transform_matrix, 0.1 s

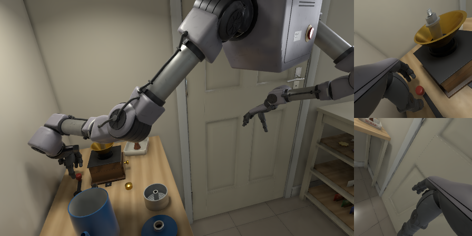R 147 -262 850, 0 0 -100, 100 0 0, 96, tips 15 -12 123, 26 105 124, 5 106 125, -16 106 122, -40 102 103. L 499 537 861, -1 0 -100, -83 56 1, 56, tips 15 -12 124, 24 -82 125, 5 -82 125, -11 -40 66, -27 -37 60. Base. Camera -295 679 1360, 68 -61 -41, -69 -72 -7
right matrix: 0.000 1.000 0.000 0.147 1.000 0.000 0.000 -0.262 0.000 0.000 -1.000 0.850; gripper: 0.096; thumb: 0.015 -0.012 0.123; index: 0.026 0.105 0.124; middle: 0.005 0.106 0.125; ring: -0.016 0.106 0.122; little: -0.040 0.102 0.103
left matrix: -0.561 -0.828 -0.007 0.499 -0.828 0.561 0.001 0.537 0.003 0.006 -1.000 0.861; gripper: 0.056; thumb: 0.015 -0.012 0.124; index: 0.024 -0.082 0.125; middle: 0.005 -0.082 0.125; ring: -0.011 -0.040 0.066; little: -0.027 -0.037 0.060
base: 0.000 0.000 0.000

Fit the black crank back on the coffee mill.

right matrix: 0.000 1.000 0.000 0.147 1.000 0.000 0.000 -0.263 0.000 0.000 -1.000 0.850
left matrix: -0.560 -0.828 -0.006 0.498 -0.828 0.560 0.001 0.535 0.003 0.005 -1.000 0.837; gripper: 0.047; thumb: 0.015 -0.017 0.124; index: 0.024 -0.077 0.125; middle: 0.005 -0.077 0.125; ring: -0.011 -0.040 0.067
